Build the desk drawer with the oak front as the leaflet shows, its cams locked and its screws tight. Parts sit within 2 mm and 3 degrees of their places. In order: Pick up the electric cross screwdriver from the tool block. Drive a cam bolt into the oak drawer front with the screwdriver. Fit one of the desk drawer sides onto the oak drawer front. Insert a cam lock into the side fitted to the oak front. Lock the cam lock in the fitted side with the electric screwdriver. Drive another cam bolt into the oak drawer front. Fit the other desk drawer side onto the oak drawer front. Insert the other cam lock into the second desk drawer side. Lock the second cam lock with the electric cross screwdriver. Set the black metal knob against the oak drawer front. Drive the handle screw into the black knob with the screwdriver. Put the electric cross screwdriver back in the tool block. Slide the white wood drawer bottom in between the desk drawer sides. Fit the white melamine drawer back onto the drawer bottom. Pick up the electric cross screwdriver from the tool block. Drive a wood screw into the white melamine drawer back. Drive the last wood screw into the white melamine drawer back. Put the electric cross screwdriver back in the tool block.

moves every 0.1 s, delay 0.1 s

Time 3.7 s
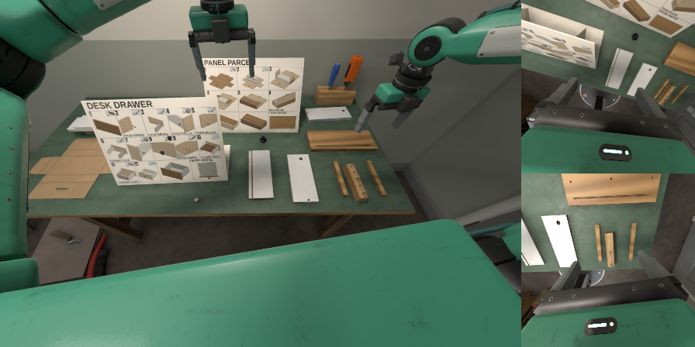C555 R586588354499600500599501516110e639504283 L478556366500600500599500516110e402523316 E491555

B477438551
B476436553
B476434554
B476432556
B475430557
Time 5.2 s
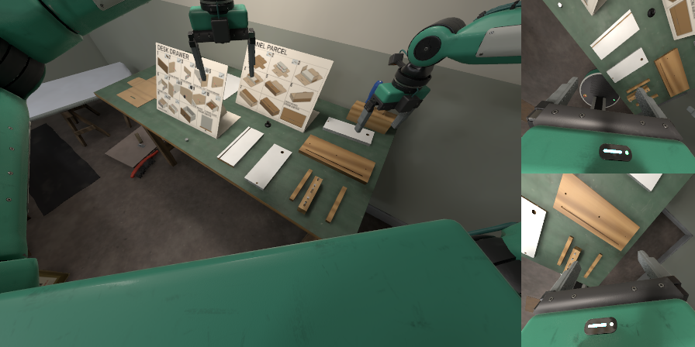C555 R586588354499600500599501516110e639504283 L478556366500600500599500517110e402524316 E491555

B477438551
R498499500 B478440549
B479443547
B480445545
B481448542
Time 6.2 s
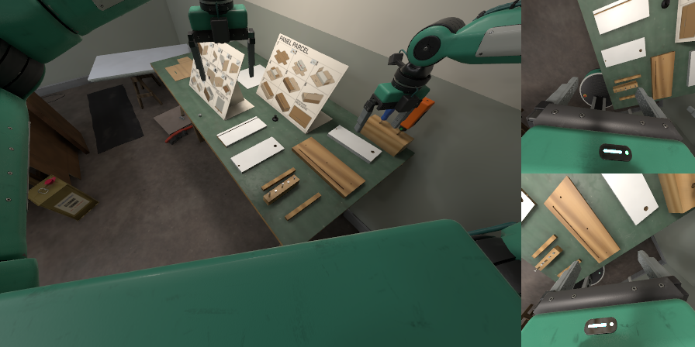C555 R585588354499600500599501516110e640503284 L478556366500600500599500516110e403524314 E491555

B489471524
B490476520
B492481516
B494485512
B496489508
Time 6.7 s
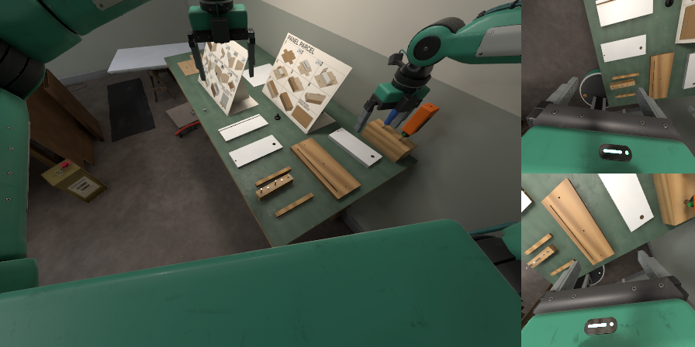C555 R585588354499600500599501516110e638503283 L478556366499600500599500516110e401524316 E491555

B498495505
hold
hold
hold
hold
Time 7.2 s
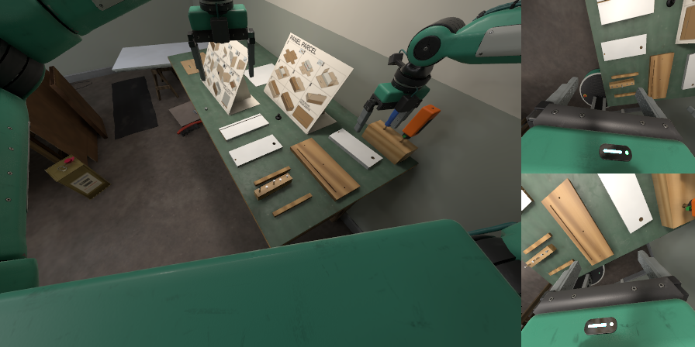C555 R586588354499600500599501516110e639503283 L478556366500600500599500517110e402524316 E491555

hold
hold
hold
R510495510501508500500
R523491521501516499500
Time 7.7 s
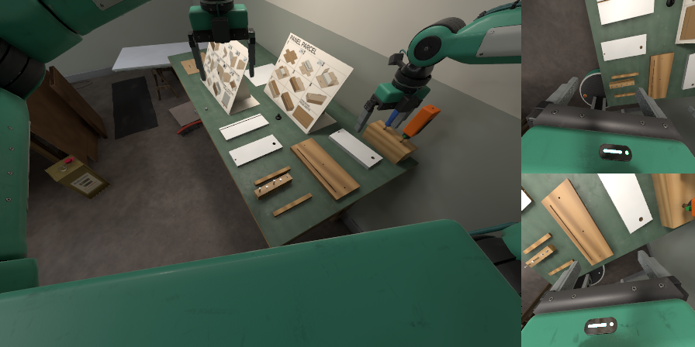C555 R586588354499600500599501516110e639504283 L478556366500600500599500516110e402523316 E491555

R536487530501524499500
R545485534502530499460
R552484533502533499460
R555484528501534499468
R558485523501535499500
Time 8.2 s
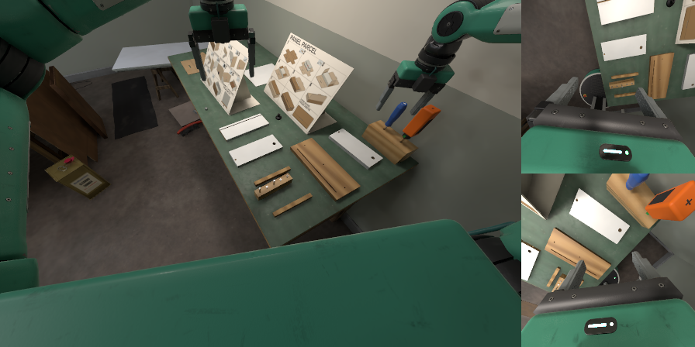C555 R606582370500600502596500471079e638503284 L478556366500600500599500516110e402523316 E491555

R559486518500535500500
R561488511500536500500e497501508
R558491506499534500500e497502508
R542501501499524500500e499506508
R524512499500514500500
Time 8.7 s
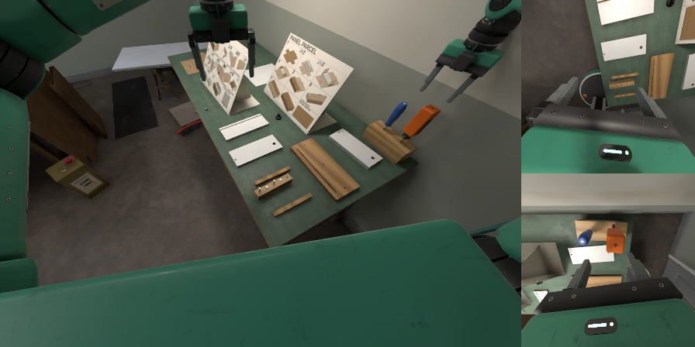C555 R638576379500600500558500419068e637504287 L478556366500600500599500516110e402523316 E491555

R510511499
hold
R498498498500500499500
hold
hold
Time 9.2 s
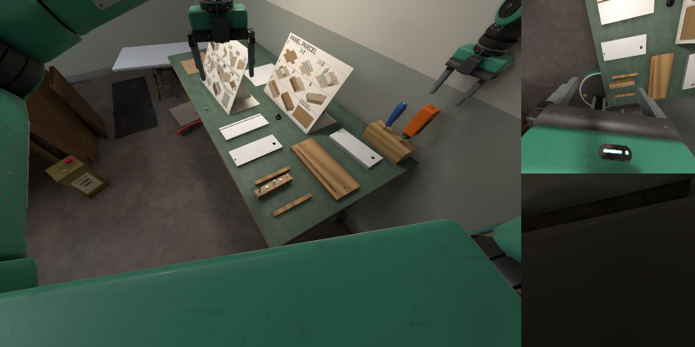C555 R644580379500600500547500412068e638506288 L478556366500600500599500516110e402523316 E491555

R497513497
R495526496
R494532495
R493532495
R493531495
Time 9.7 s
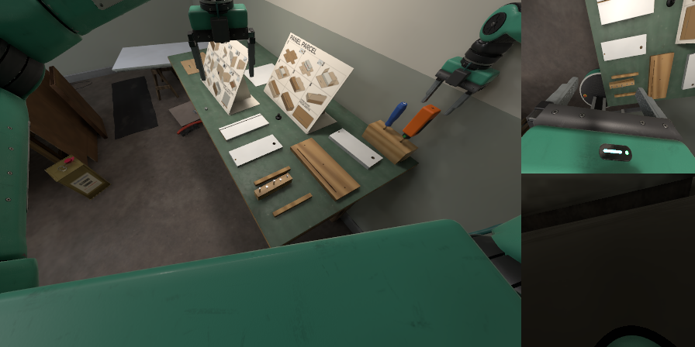C555 R643589378500600500547499412068e639509288 L478556366500600500599500516110e402523316 E491555

R494529496
R496523497e500507507
R498517498e499505507
R499512498e499505506
R499511498e500507505
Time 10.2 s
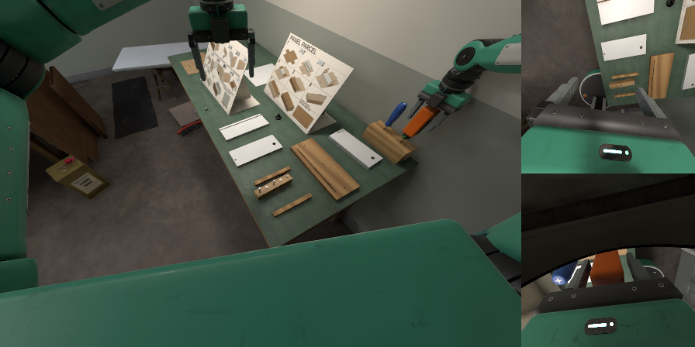C555 R641604377500600500547500412068e640513290 L478556366500600500599500516110e402524316 E491555

R499507499e499504505
Re498501504
hold
R499498498501500500460
R499498498501500500460
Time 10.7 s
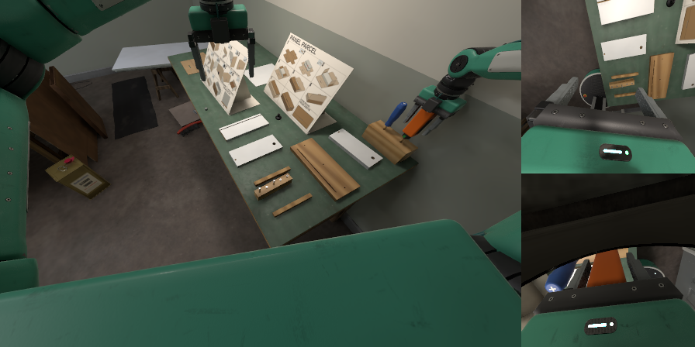C555 R640607377500600500547500412068e640514291 L478556366500600500599500517110e402523316 E491555

R500498498500500500460
R500498499500500500460
R499498499500500500490
R499498499500500500490
R499498499500500500490
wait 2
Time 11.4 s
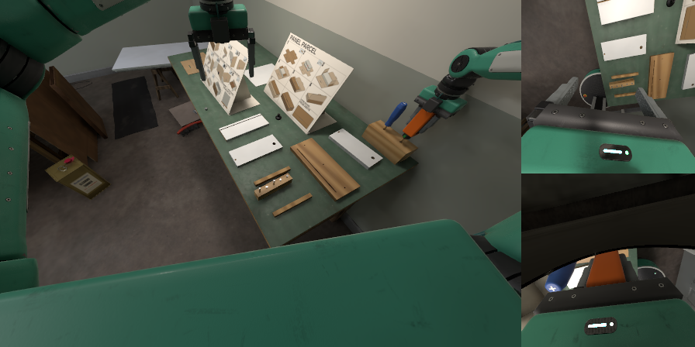C555 R640607377500600500547500412042e640515291 L478556366500600500599500516110e402523316 E491555

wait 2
R499488498
R499477498
R499471499
R499470498
R499471498
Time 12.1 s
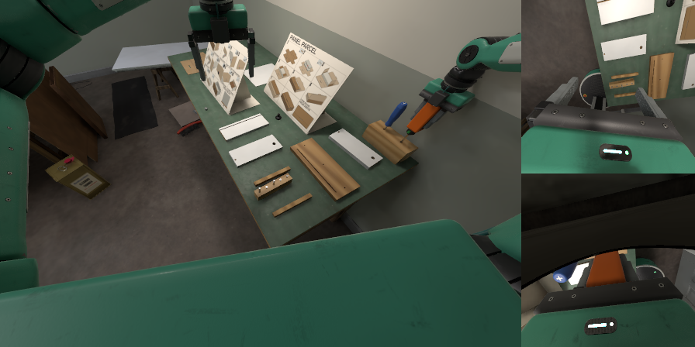C555 R640600377500600500547501412042e640512289 L478556366500600500599500516110e402523316 E491555

R499473499
R499471499e494489500
R499470498
R498479498
L499499498
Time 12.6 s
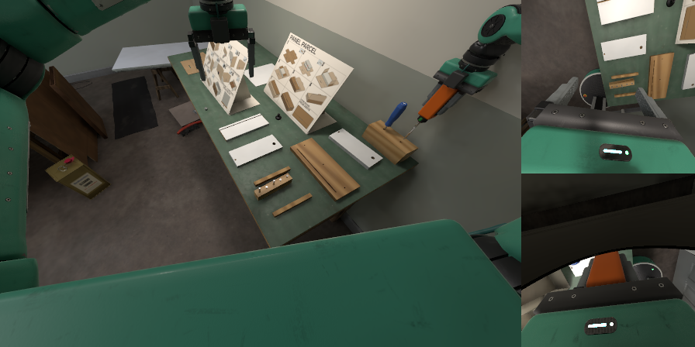C555 R640586377500600500547501412042e639507286 L478556366500600500599500516110e402523316 E491555

hold
R500498499
hold
hold
hold
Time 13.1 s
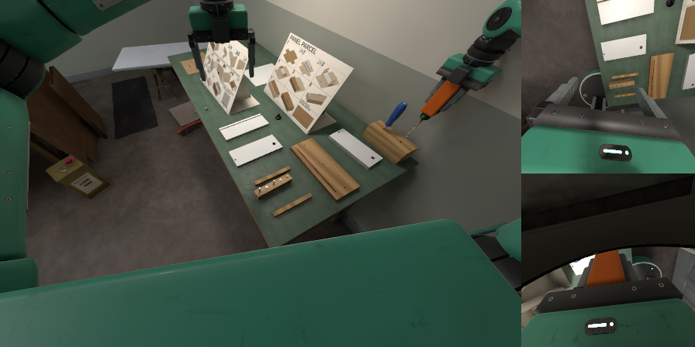C555 R640585377500600500547500412042e639506286 L478556366500600500599500516110e402523316 E491555

R499497498
hold
hold
B499504500
B497516500
R497496497 B494531500
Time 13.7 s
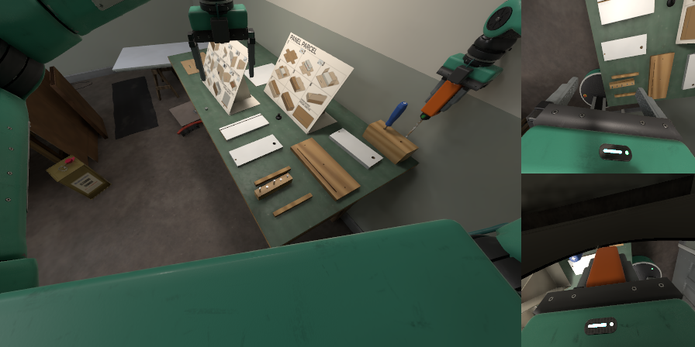C555 R640585377499600500547500412042e639506285 L478556366499600500599501516110e401523316 E491555

B491544500
B490551500
B490551500
B492542500
B495528500
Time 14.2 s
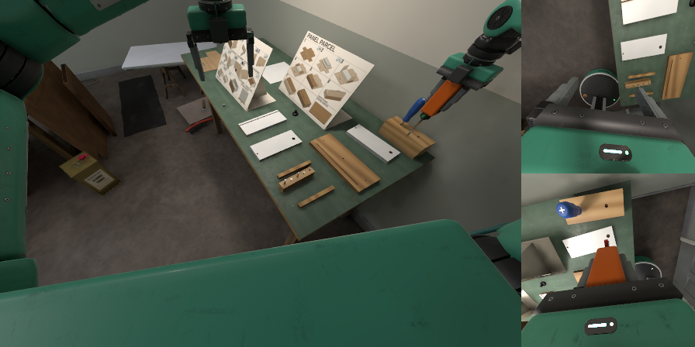C555 R640583377500600501547500412042e643506287 L478556366500600500599500517110e405524317 E491555

B498512500
hold
hold
hold
hold
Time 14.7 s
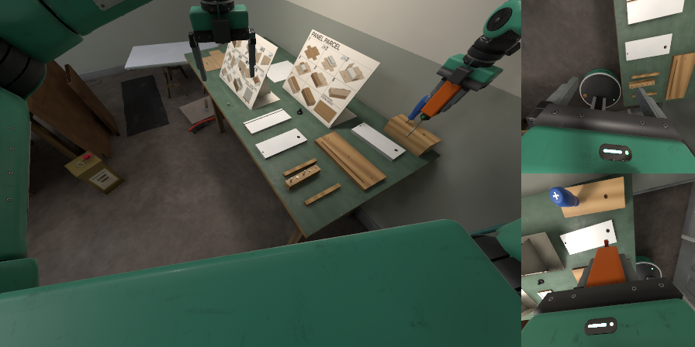C555 R640585377499600500547500412042e638507285 L478556366499600500599501516110e401523316 E491555

hold
hold
hold
hold
hold
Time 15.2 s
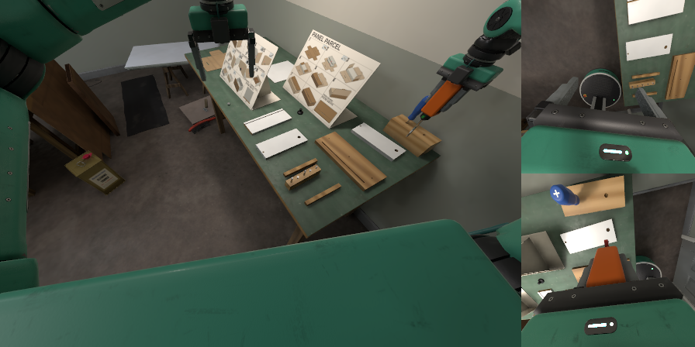C555 R640585377500600500547500412042e639506285 L478556366500600500599500516110e402523316 E491555

R484491494
R469485489
R456478485
R447475482
R443474481e486476493
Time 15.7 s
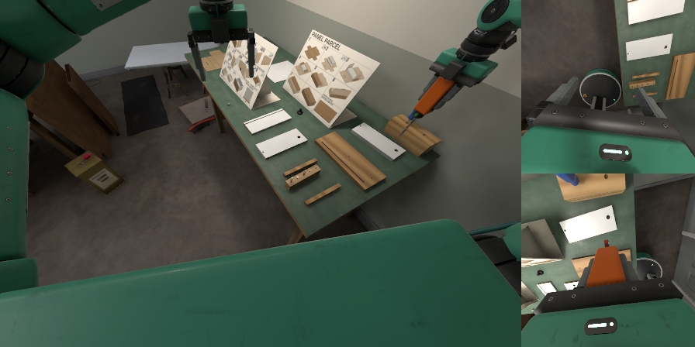C555 R626578372500600501547500412042e638502282 L478556366500600500599500517110e401523316 E491555

R443475481e484476495
R443475481e483477496
R443477480e482478498
R441481480e489488502
R439486480500498501500e491493506
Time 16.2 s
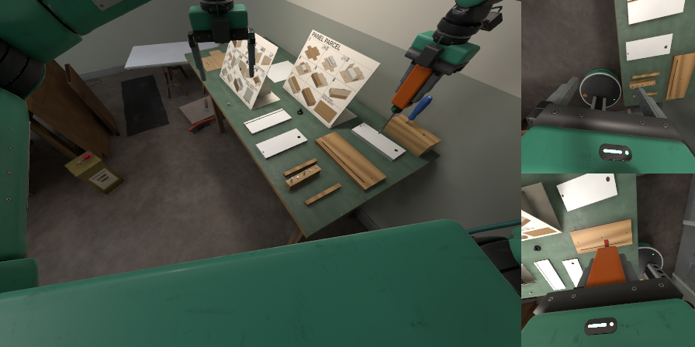C555 R596567362500600500547500412042e630489278 L478556366500600500599500516110e402524316 E491555

R439494480500487501500e496503513
R439500480500475501500e496506519
R441506481500465501500e491504523
R443510482500459500500e486501526
R447512482499457500500
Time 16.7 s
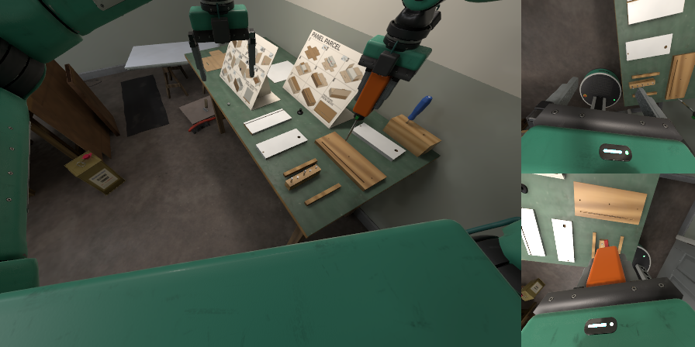C555 R565567352500600501578500438042e626488283 L478556366500600500599500516110e402523316 E491555

R449513483499456500500e488512534
R449514483499455501500e487514537
R448516483499456501500e484517541
R447521483500459501500e478519544
R452527484500465501500e476523543
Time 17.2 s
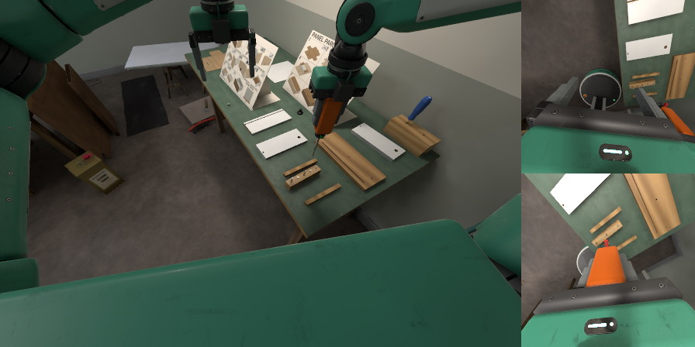C555 R538576343501600500599499513042e618493301 L478556366500600500599500516110e402523316 E491555

R469530489500478501500e482520533
R488527495500491501500e490515520
R498516498
R500505499
R500499499
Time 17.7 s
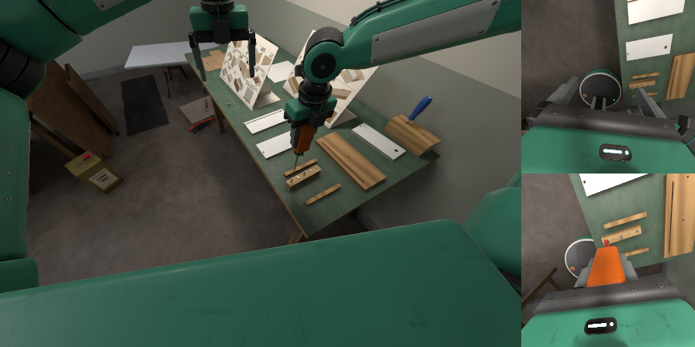C555 R528588339500600500592500539042e611500314 L478556366500600500599500516110e402523316 E491555

hold
hold
hold
R500499500
hold
hold
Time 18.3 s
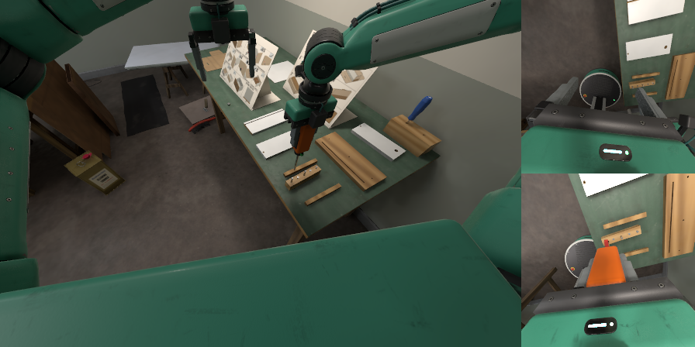C555 R528589340500600500592500539042e611501314 L478556366500600500599500517110e402523316 E491555

hold
R498503494
R497507488
R497508487
R497507490
R498503494
